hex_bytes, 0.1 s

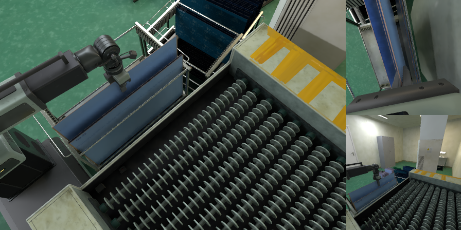R -232 907 526, -1 100 0, 68 0 -74, 2. Camera 1737, -2 91 40, 100 2 0

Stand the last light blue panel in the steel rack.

805800879800800800F86
